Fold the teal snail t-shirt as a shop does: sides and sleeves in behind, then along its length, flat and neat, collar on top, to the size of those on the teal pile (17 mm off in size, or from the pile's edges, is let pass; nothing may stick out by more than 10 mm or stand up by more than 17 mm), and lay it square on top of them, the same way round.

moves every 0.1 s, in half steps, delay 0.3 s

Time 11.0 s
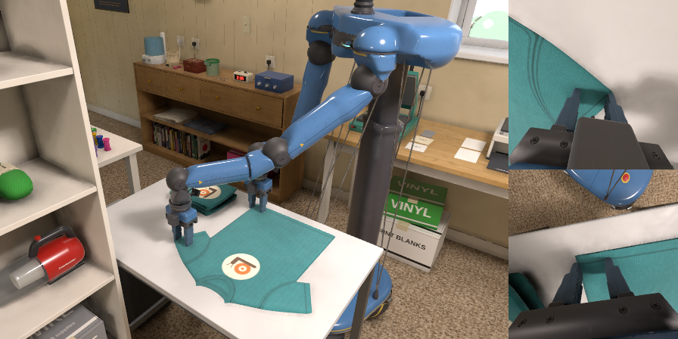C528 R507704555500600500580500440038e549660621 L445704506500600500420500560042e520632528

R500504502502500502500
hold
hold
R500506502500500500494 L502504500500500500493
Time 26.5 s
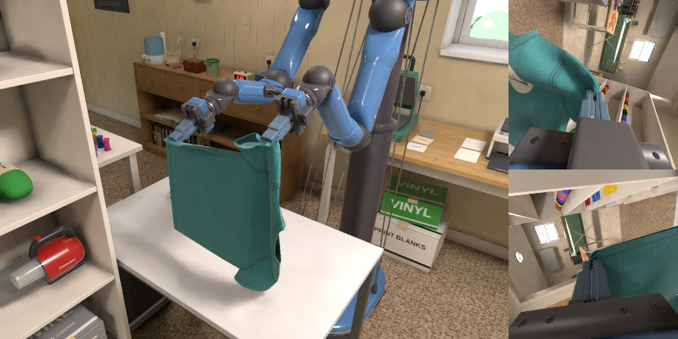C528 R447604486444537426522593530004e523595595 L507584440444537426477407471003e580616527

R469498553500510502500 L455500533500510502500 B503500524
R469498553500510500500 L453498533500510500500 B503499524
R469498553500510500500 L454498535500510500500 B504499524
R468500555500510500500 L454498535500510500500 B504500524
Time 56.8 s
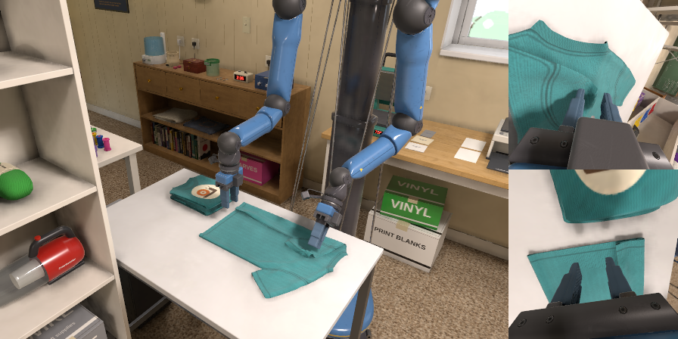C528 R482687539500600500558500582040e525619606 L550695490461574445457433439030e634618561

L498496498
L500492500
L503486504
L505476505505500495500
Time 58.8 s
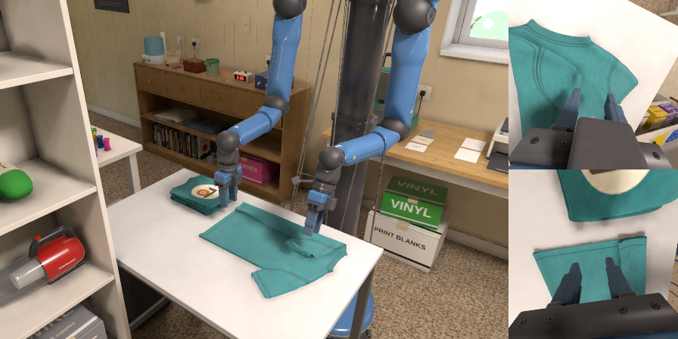C528 R480685536500600500558500582040e523619604 L544679485478593470446463424042e621620554

R477468466 L453478454512500490500
R477468464 L450478452512500490500
R475468462500502500500 L450476450513502492500
R475468462 L450476450513502492500
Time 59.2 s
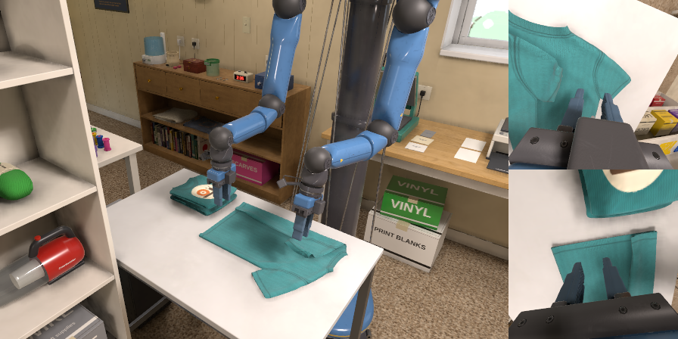C528 R475679529500600500558500581032e519617597 L534675475485596479444474422032e606619542

R475468464 L450478450512500490500
R477468466 L453478454513500492500
R480472469 L457478457513500492500
R483474473500502500500 L462480462511502492500
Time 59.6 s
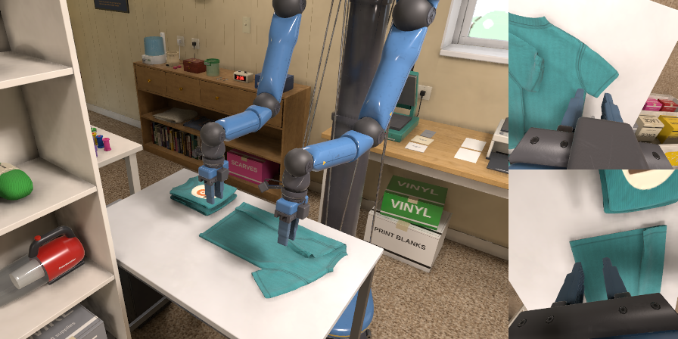C528 R470672521500600500559500581032e514614589 L523670464492599488441486420032e590613526

R483478477 L467482467509502494500
R486482480 L472486473507500497500
R494488489 L485492485
R500496498 L495496497500500500500
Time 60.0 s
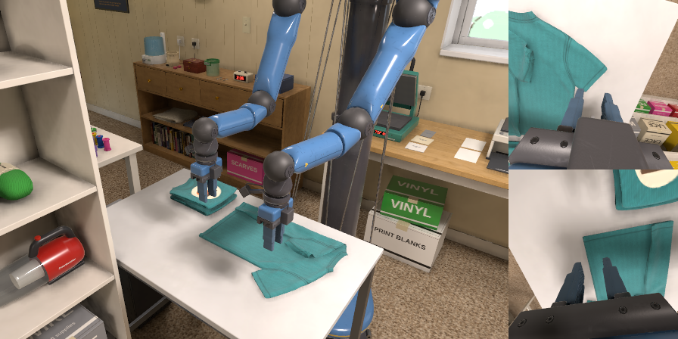C528 R465666514500600500560500580032e509610582 L514666455499600498440497420032e575601512

hold
hold
hold
hold
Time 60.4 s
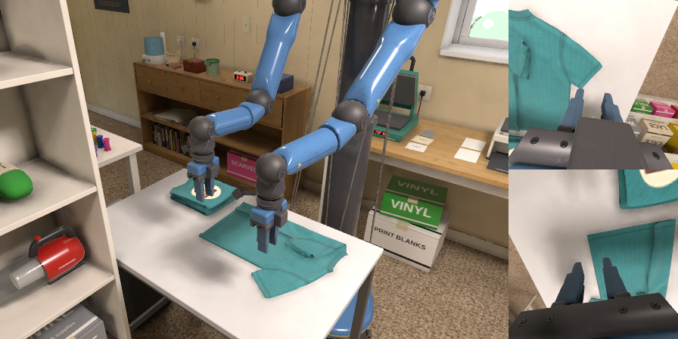C528 R464664512500600500560500580032e507608579 L511664452500600500440500420032e569593506

R500504498 L500504500
R500512498e500512498 L500514500e500512500
R500526500e500528500 L500526500e500528500
R500538502e500540500 L500538500e500538500
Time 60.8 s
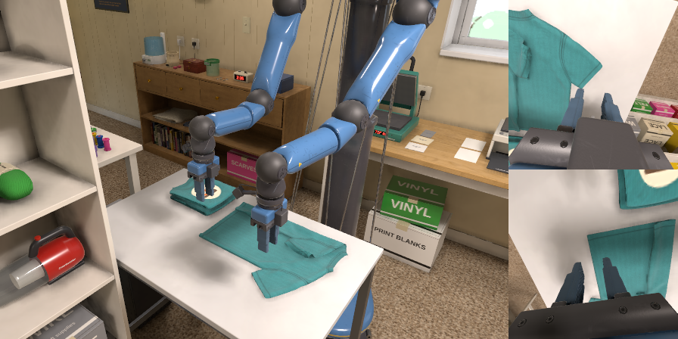C528 R464664512500600500560500580032e507608579 L511664452500600500440500420032e569593506

R500548500e500542500 L500548500e498540498
R500552500e500542500 L500552500e498540498
R500544500e500540500 L500544500e500540500
R500538500e500540500 L500538500e500540500
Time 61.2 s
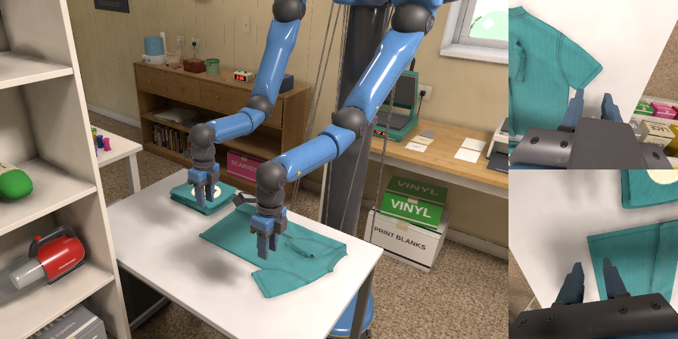C528 R464671512500600500560500580032e507613579 L511671452500600500440500420032e569598506

R500536502e500540500 L500538502e500540500
R500536502e500540500 L500538502e500540500
R500536500e500540500 L500536500e500540500
R500540500e500540500 L500540500e500540500
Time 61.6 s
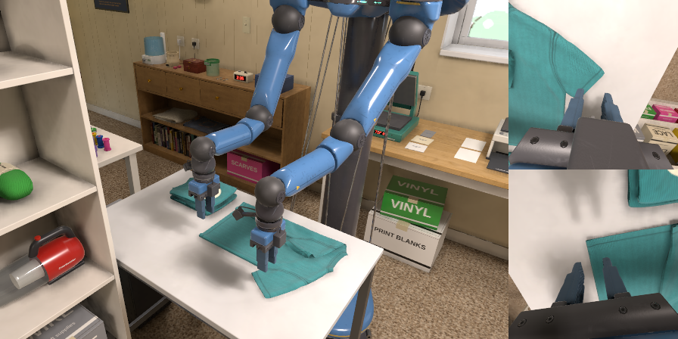C528 R463682512500600500560500580032e507622579 L511682452500600500440500420032e569607506

R500540500e500540500 L500538500e500540500
R500538500e500540500 L500536500e500540500
R502532500e500540500 L502532500e500542502
R502522500e500536500 L502524500e502540502
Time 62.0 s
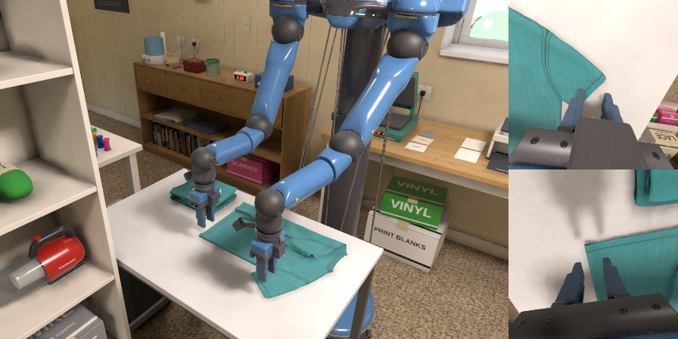C528 R463690512500600500560500580032e507631579 L511691452500600500440500420032e569616506

R500510500e500520500 Le500522502
hold
hold
hold
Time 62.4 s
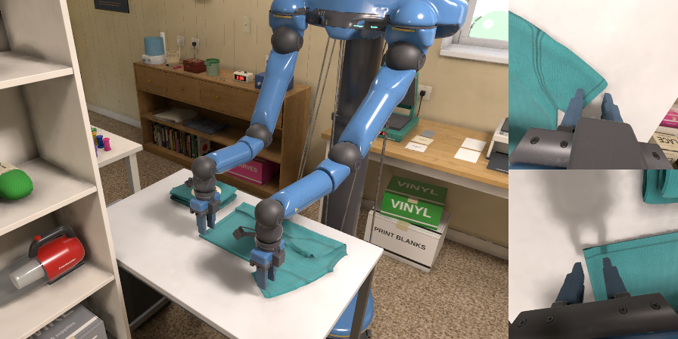C528 R464697512500600500560500580032e507640579 L511697452500600500440500420032e569625506

hold
R502506502 L500508502
R503512504 L503514504
R503518504 L505516505
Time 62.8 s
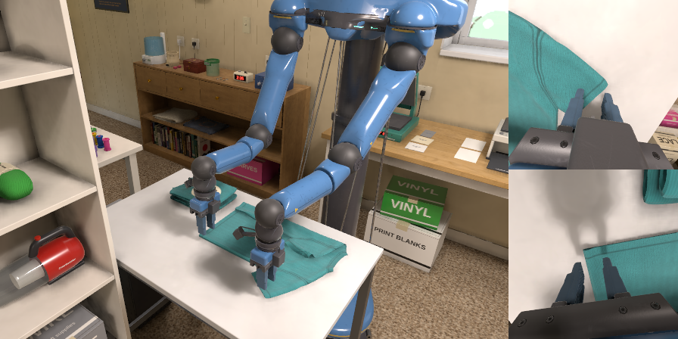C528 R463696512500600500560500580032e507641579 L511697452500600500440500420032e569626506

R501520504 L505518503
R501520504 L503520504
R503520504 L503518504
R503518504 L503516504
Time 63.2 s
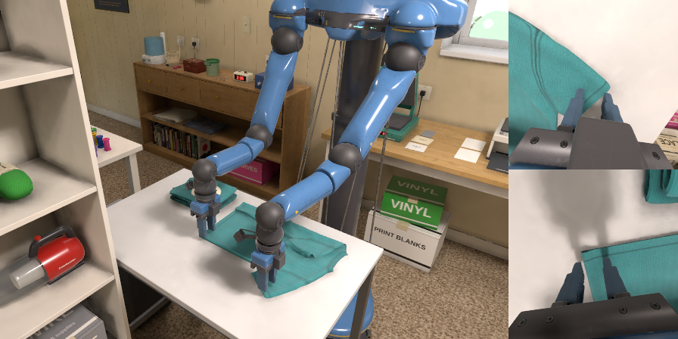C528 R464700512500600500560500580032e507641579 L512700453500600500440500420032e569626506

R503514504 L505514503
hold
hold
hold
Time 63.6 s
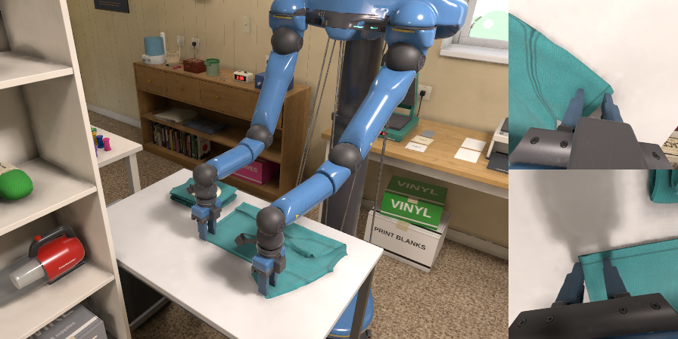C528 R464704513500600500560500580032e508641580 L512704453500600500440500420032e569626506

hold
R500504500500500498492 L500506500500500498492
hold
R500504500500500500492
hold
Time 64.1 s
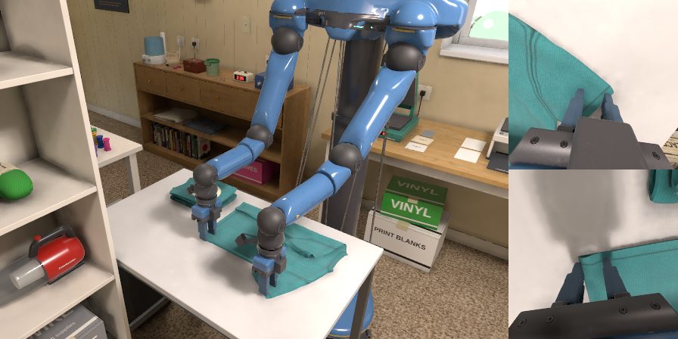C528 R464704513500600500560500580032e508641580 L512704453500600500440500420032e570627506

R500504500
hold
hold
hold
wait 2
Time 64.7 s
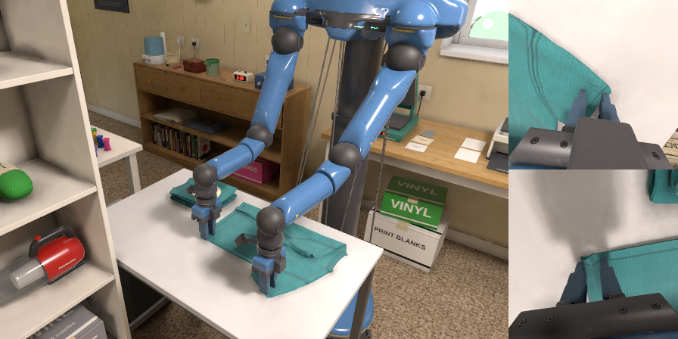C528 R464704513500600500560500580024e508641580 L512704453500600499440500420024e569626506

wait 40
R500504500500500500491 L502506502502500500492
hold
hold
hold
hold
L500506500
R500504500500500500493 L500506500500500500493
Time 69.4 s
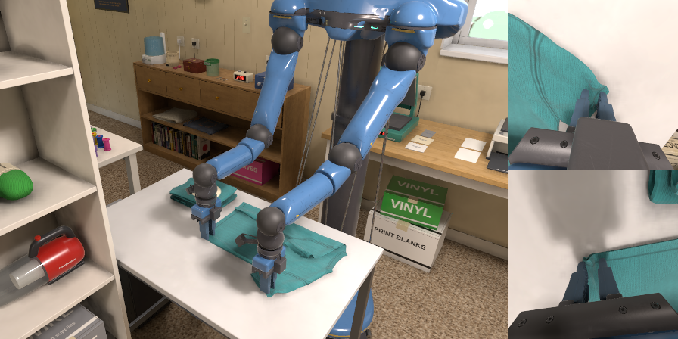C528 R464704513500600500560500580016e508641580 L512704453500600500440500420016e569626506

hold
hold
hold
R500504498500500500495 L502506502500500500495
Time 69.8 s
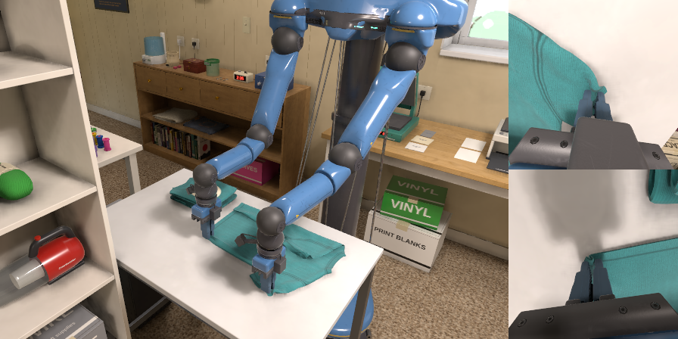C528 R464704513500600500560500580008e508641580 L512704453500600500440500420009e569626506

hold
R500506500 L500506500502500498500
hold
hold
L502506502500500500490
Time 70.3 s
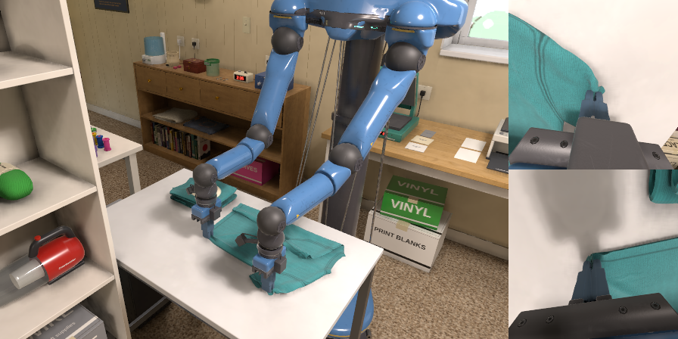C528 R464704513500600500560500580003e508641580 L512704453499600499440499420003e570627507

hold
hold
L500506500
hold
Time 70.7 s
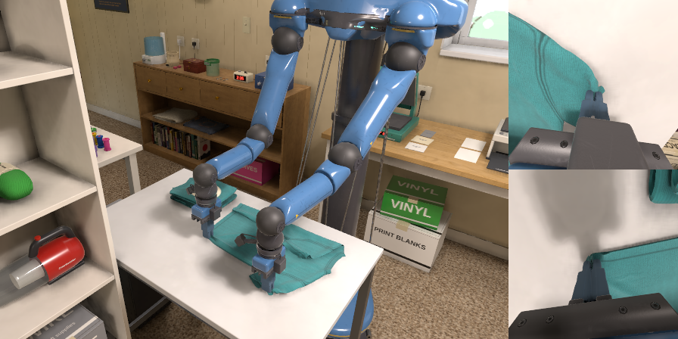C528 R464704513500600500560500580003e508641580 L512704454500600500440500420003e569626506

hold
R500500500 L502494502500500500500
R500496502498500502500 L503482504498500502500
R502492502496498503500 L503472504496498503500
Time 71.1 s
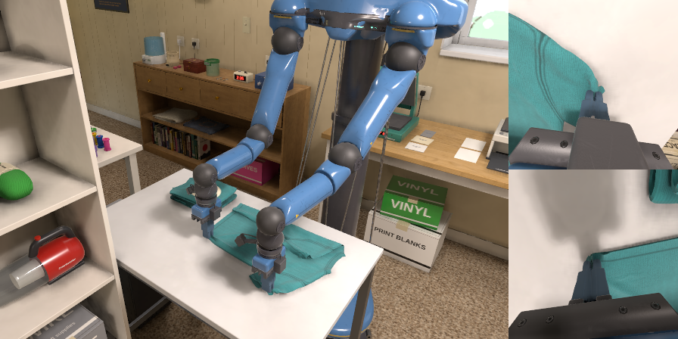C528 R464704513500600500560500580003e508641580 L512704453500600500440500420003e569626506

R503488504494498503500 L505468507494498503500
R503486504495500505500 L506466509494500503500
R503486504493500505500 L508468511495500505500
R503488504493500505500 L508468511493500505500
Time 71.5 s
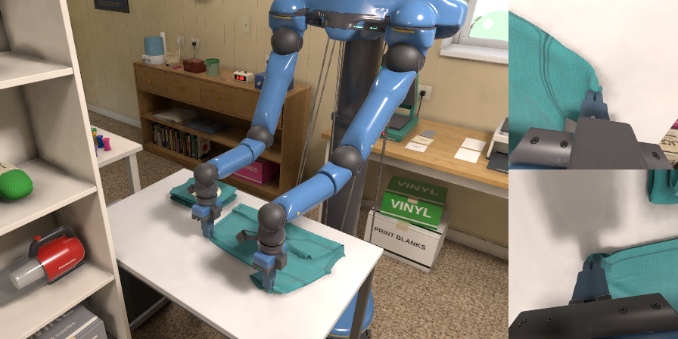C528 R464703513499600499559502581003e509642581 L513700454499600498441498420003e572630509

R503488506493500505500 L510468512491500506500
R503488506491500506500 L513466516491500506500
R503488506489500508500 L514464520491500508500
R505490507487500508500 L517466523489500508500
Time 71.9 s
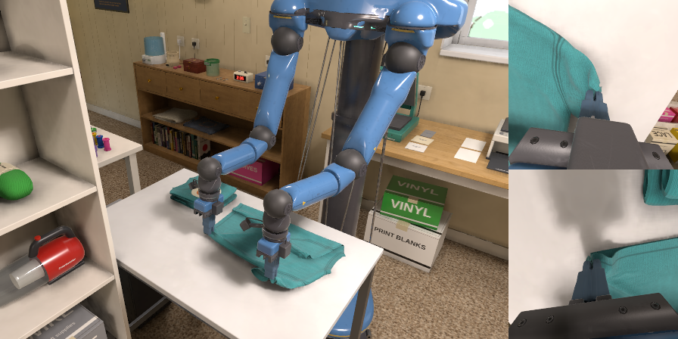C528 R465700514495600494559508580003e511644585 L514693456495600493441492420003e576635514

R508490509487500508500 L519470525487500508500
R506490509489500508500 L520472529489500508500
R506490511489500508500 L520472531489500506500
R508492511489500508500 L522474532489500506500
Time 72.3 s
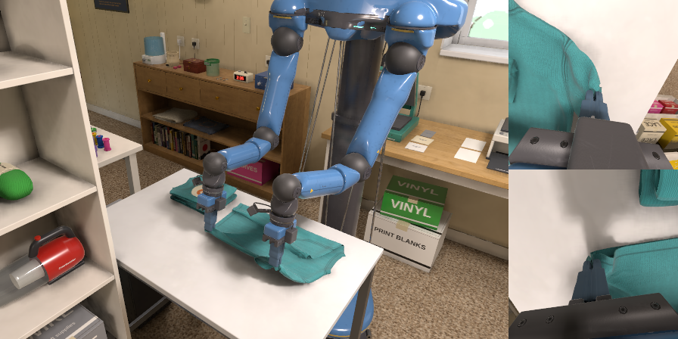C528 R466698515490598486558517579003e515647591 L517685460489598486442482421003e583641521

R508494513489500508500 L525478534489500508500
R508496513487500508500 L527484536489500508500
R508496513489500508500 L527490536489500508500
R508498511489500508500 L527496538489500508500
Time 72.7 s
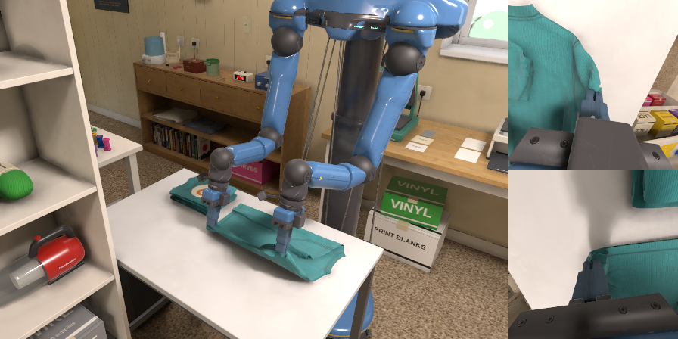C528 R468695518484596478557528577003e520650598 L522679467484596477443472423003e591647529

R508500511489500508500 L527500538489500508500
R510500512489500508500 L527504538489500508500
R510500510489500508500 L528506540489500506500
R508502511489500506500 L527508538491500506500
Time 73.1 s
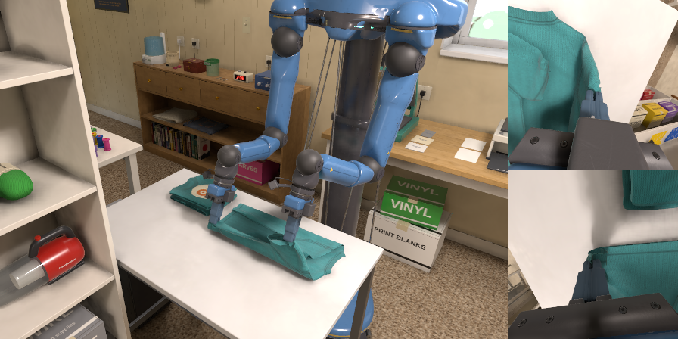C528 R469695520478593469555538575003e524652605 L528676475477592469445462426002e601651538

R506502511491500506500 L525508534491500508500
R508502511491500506500 L522514532491500508500
R508502509491500506500 L522520530493500505500
R508506509493500505500 L522526530493500505500
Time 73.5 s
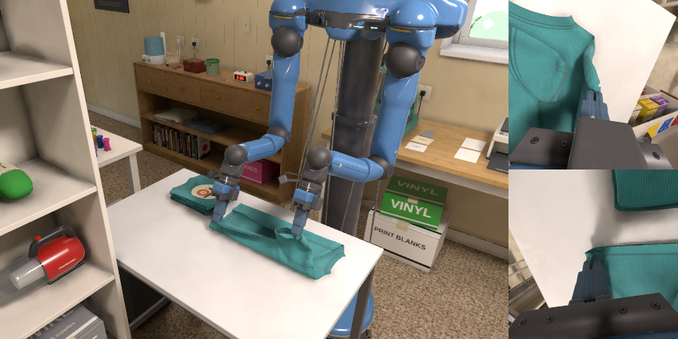C528 R471695523473588462552547571003e529653612 L535677484473588462447453429002e613653548

R506508509493500505500 L522528528493500505500
R506508509493500505500 L519528525495500505500
R506508509495500505500 L514528520494500503500
R503506506494500503500 L512530518494500503500
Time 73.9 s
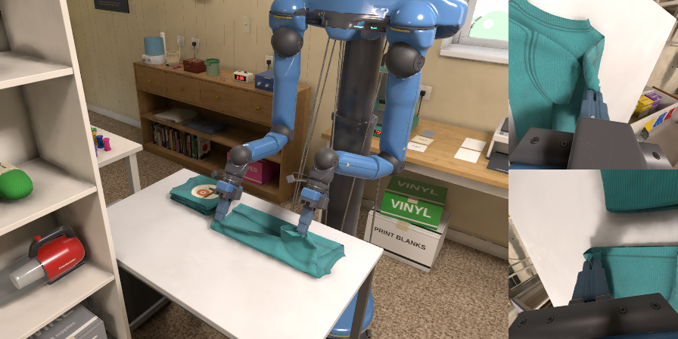C528 R473696525469585457550553568003e533653618 L540682490468584457450447432002e625652555

R503506506496500503500 L511530516494500503500
R503508506496500503500 L511528514496500503500
R505506505496500503500 L508528513496500503500
R503506506496500503500 L508528509496500503500
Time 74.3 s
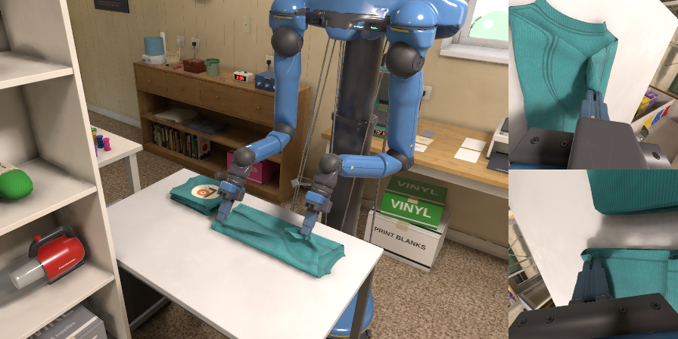C528 R474697526466581453548558566003e535653623 L543688495466582453451442434002e634651559

R503506504 L505524507
L505514505498500502500
hold
L500500500500500500500
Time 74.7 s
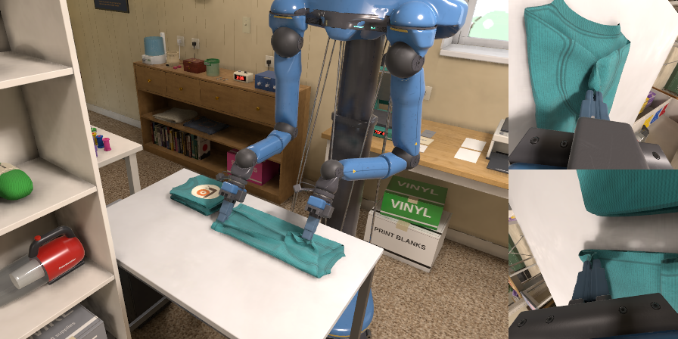C528 R475699528464579451547561564003e537652625 L545695498464579451453439436002e638650560

hold
hold
R500502502509500492500 L500502502511500492500
R503504506522500486510 L503504504521500484510
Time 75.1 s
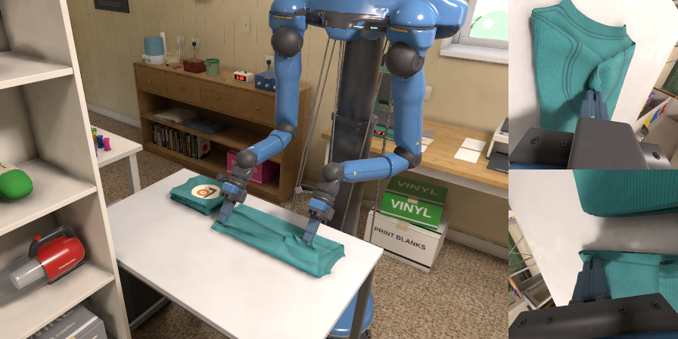C528 R475699528464579451547561564003e537652626 L546696499464579450453438437002e640649561

R503504504527500483509 L503502504527500481500
R502502502527500481523 L503502504527500481524
R500502502527500479500 L502502502527500481500
R500502502528500478526 L502502502528500478528
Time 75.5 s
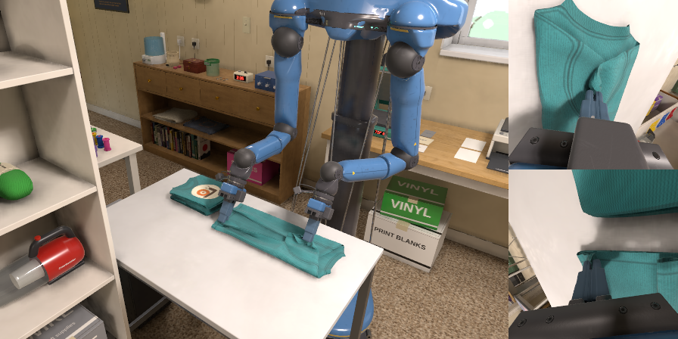C528 R475700528469585457550553568003e535653622 L546697499468584457450446432002e636650560

R505504503530500478500 L503502506530500478500
R505504507531500480500 L506504509528500478500
R508502513527500481500 L508504513525500481500
R512500518521500484500 L514502518523498483500
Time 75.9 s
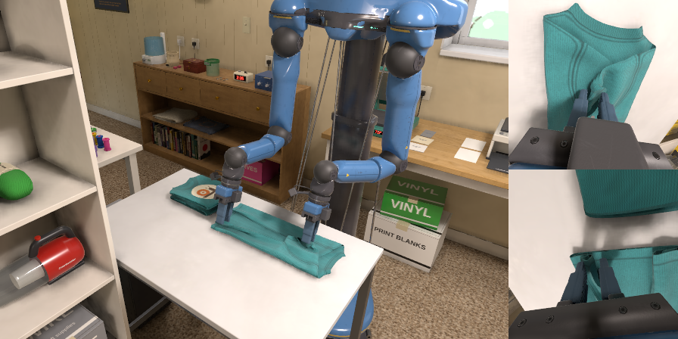C528 R476700529483595476556530577030e528653611 L546697500482595476443470423028e624652555

R517500523516500489500 L519504525516500489500
R519500527509500494500 L522504530509500492500
R522500528504500497500 L522502532
R522500528 L522500532502500500500
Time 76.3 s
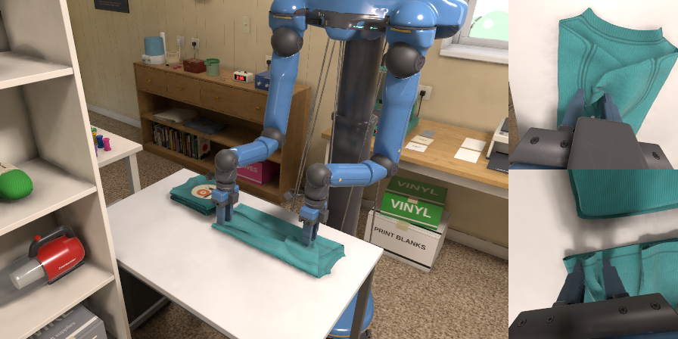C528 R478701531497600496559505581030e522651601 L548698502497600496441495419030e615653549

R522496528 L522498530
R519490525 L521492527
R514476520 L517480523
R511462516 L512466518
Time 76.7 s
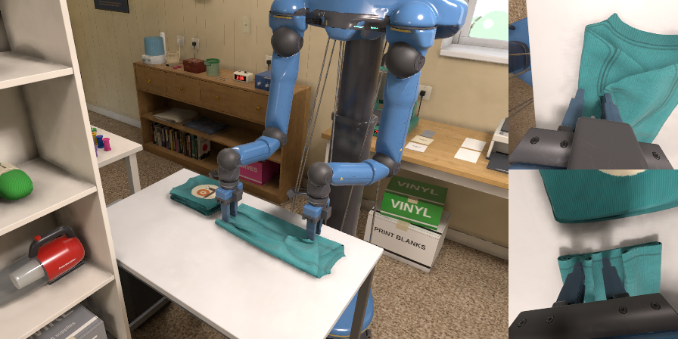C528 R482701537500600500559500581030e524652605 L553699509500600500441500419030e619653552

R508452511 L508456511
R505452505 L503456506
R500470502 L500472502
R500490500
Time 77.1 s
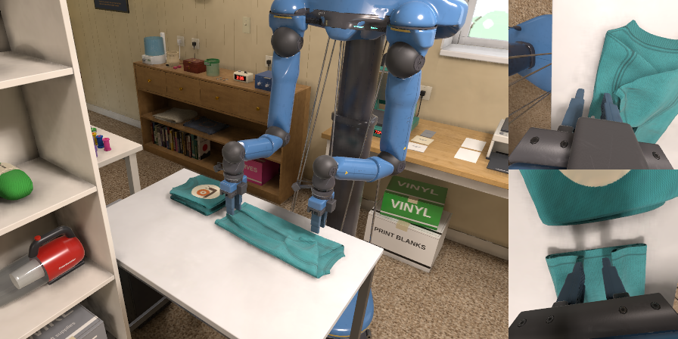C528 R485696542500600500559500581030e527652609 L557694514500600500441500419030e624652555

hold
hold
R500498500 L500498500
R500492500e500492498 L500492500e500492500
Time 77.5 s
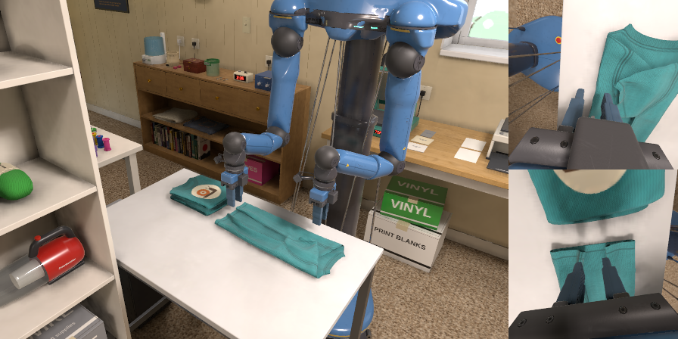C528 R486689543500600500559500581030e527652608 L558688515500600500441500419030e623653554

R500480500e500480498 L500480500e500480500
R500466500e500466498 L500466500e500466500
R500454500e500460498 L500456500e500460500
R500448500e497458496 L500450502e498458498
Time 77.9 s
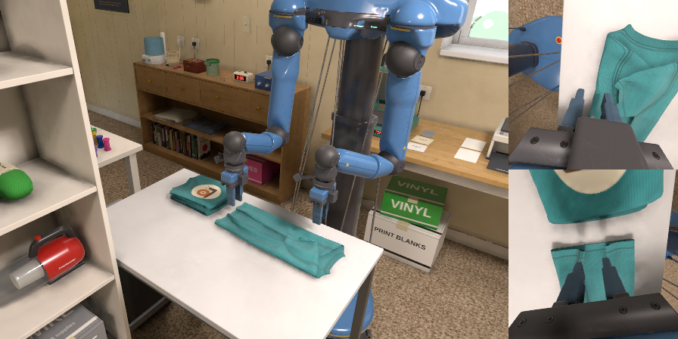C528 R486688543500600500559500581030e526652608 L557687515500600500441500419030e623652554

R500452500e498460498 L502450502e498460498
R500458500e500460498 L500456500e500460500
R500462500e500460500 L500462500e500460500
R500462500e500460500 L500462500e500460500
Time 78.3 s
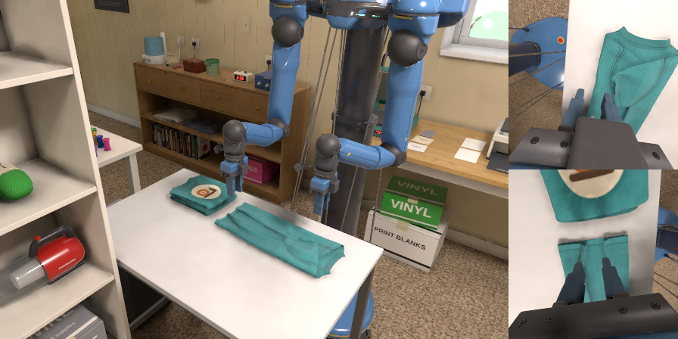C528 R486678543500600500559500581030e526643608 L558677515500600500441500419030e623644554

R500462502e500460500 L500462500e500460500
R500460502e500460500 L500460500e500460500
R500460500e500460500 L500460500e500460500
R500460500e500460498 L500460500e500460500
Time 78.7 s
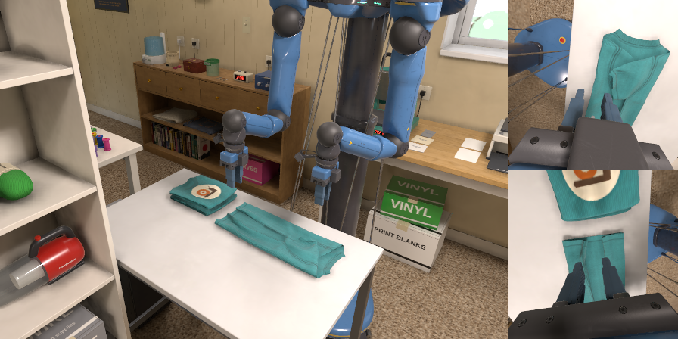C528 R486669543500600500559500581030e526635608 L558668515500600500441500419030e623635554

R500462500e500460500 L500462500e500460500
R500470500e500460502 L500470500e502460502
R500484500e502472502 L500484500e505470503
hold
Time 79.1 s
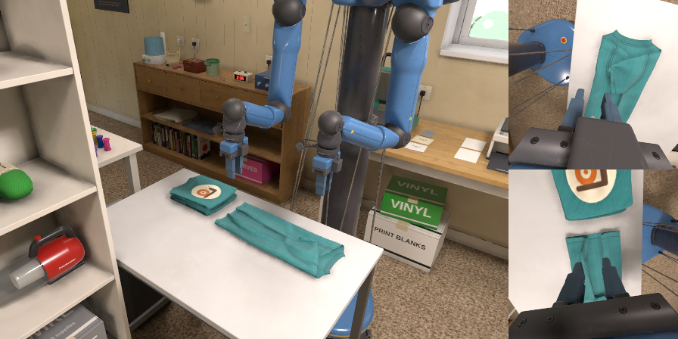C528 R486660543500600500559500581030e526626608 L557659515500600500441500419030e623626554

hold
hold
L500498500
hold
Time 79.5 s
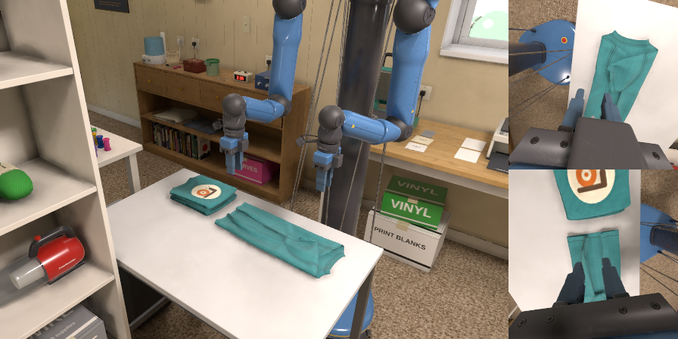C528 R486657543500600500559500581030e526620608 L558656515500600500441500419030e623620554

B499499502
B498495508
B495490517
B492484525
B489479533
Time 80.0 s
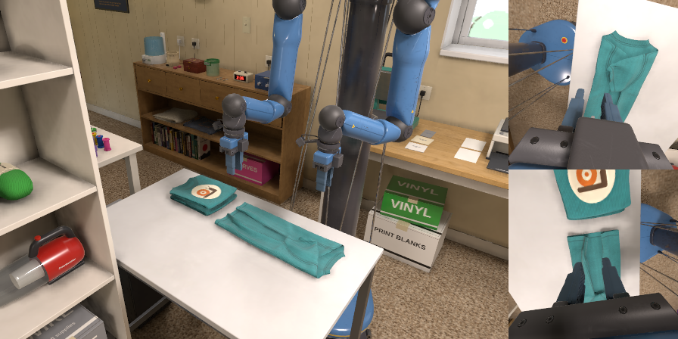C528 R486657542500600500559500581030e526620608 L558656515500600500441500419030e623620554

B487474541
B486470548
B484466554
B483463560
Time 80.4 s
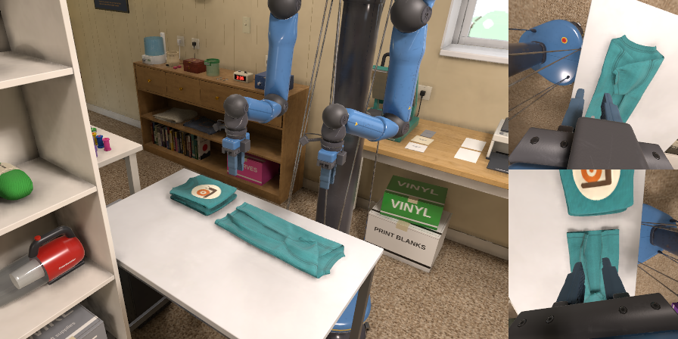C528 R488657541500600500551500586030e523620610 L562656520500600500448500414030e623620564

B482460565
B481458568
B480456570
B479455572
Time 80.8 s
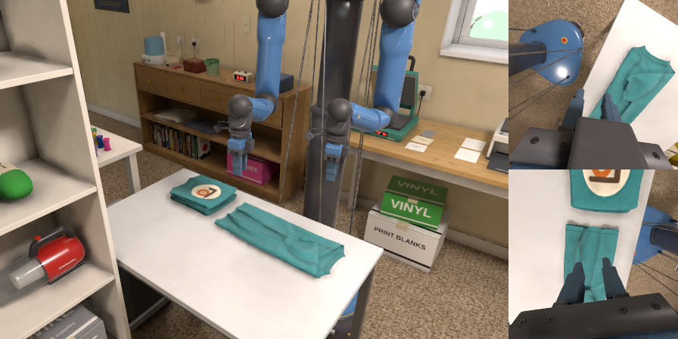C528 R491657541500600500536500593030e514620614 L568656533500600500464500407030e621620585

B479454573
B480455573
B481456571
B481458568
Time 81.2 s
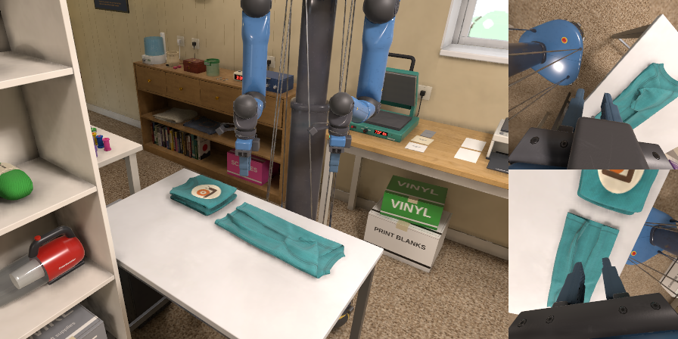C528 R496657540500600500514500599030e502620617 L572656549500600500485500401030e613620611

B481460564
B483463560
B484466555
B486470548
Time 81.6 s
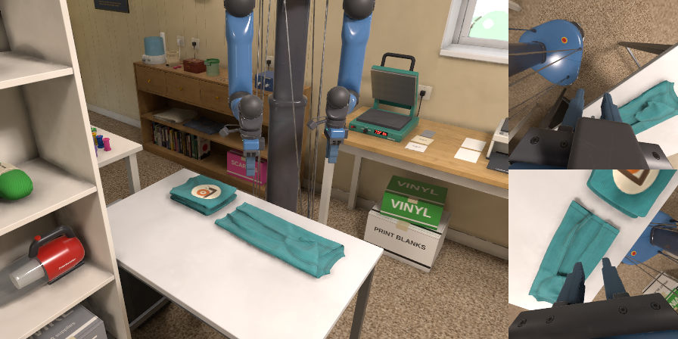C528 R500657540500600500493500600030e490620616 L572656566500600500507500400030e599620635

B487474541
B490479534
B492485526
B495490517
